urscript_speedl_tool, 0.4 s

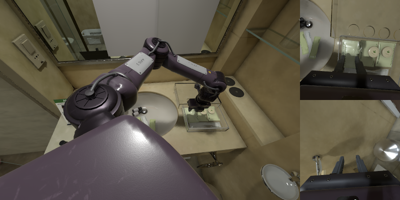R 344 608 -157, 80 58 18, -49 79 -36, 36. L 274 608 394, 0 98 22, 100 -1 2, 30. Base. Head 57 52. Camera 1494, 0 79 61, 100 0 0

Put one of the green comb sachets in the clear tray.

speedl(in_tool([-0.001, 0.000, -0.001, 0.00, 0.00, 0.00]), a=5) # right
rq_move(172) # right
speedl(in_tool([0.018, -0.197, 0.027, -0.05, 0.01, 0.01]), a=5) # left
rq_move(185) # left
set_base([0.000, 0.000, 0.000])
set_head([0.00, 0.00])
